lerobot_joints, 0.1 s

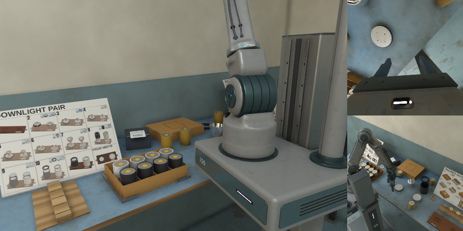R joints 101 25 -28 135 27 26 -25, -143 -282 147, 0 0 -100, -80 60 0, 78. Torso joints 588. Base. Camera 500 524 469, -36 -89 -27, -92 38 -3
{"j1.pos": 100.9, "j2.pos": 24.6, "j3.pos": -28.4, "j4.pos": 134.9, "j5.pos": 26.9, "j6.pos": 25.7, "j7.pos": -24.8, "grip.pos": 71, "t1.pos": 588.5, "forward.pos": 0.0, "left.pos": 0.0, "turn_left.pos": 0.0}

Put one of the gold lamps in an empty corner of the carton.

{"j1.pos": 101.0, "j2.pos": 24.6, "j3.pos": -28.4, "j4.pos": 134.9, "j5.pos": 26.9, "j6.pos": 25.7, "j7.pos": -24.9, "grip.pos": 71, "t1.pos": 588.5, "forward.pos": -30.8, "left.pos": -0.3, "turn_left.pos": 1.1}
